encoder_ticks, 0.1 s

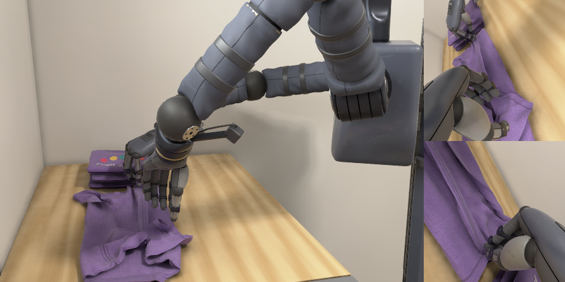R joints 82 3 -92 75 56 -47 23, 600 159 838, 24 -1 -97, 53 84 12, 0, tips 13 42 124, 22 50 126, 3 50 125, -13 47 121, -27 49 109. L joints -11 134 -33 112 14 37 62, 396 424 885, 8 4 -100, -53 85 -1, 41, tips 15 -19 124, 21 -74 125, 4 -75 125, -13 -76 122, -28 -78 110. Torso joints 589. Base. Camera 39 1234 1226, 31 -92 -23, -95 -32 -2
2981,2084,1004,2903,2680,1510,2307,0,13,42,124,22,50,126,3,50,125,-13,47,121,-27,49,109,1928,3574,1671,3317,2208,2466,2755,41,15,-19,124,21,-74,125,4,-75,125,-13,-76,122,-28,-78,110,589,0,0,2048

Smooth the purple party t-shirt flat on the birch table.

2981,2084,1004,2902,2679,1510,2307,0,19,74,107,19,31,117,5,41,120,-13,48,121,-27,49,109,1963,3556,1644,3362,2194,2424,2714,41,15,-18,124,21,-74,125,4,-75,125,-13,-75,122,-28,-78,110,589,0,0,2048
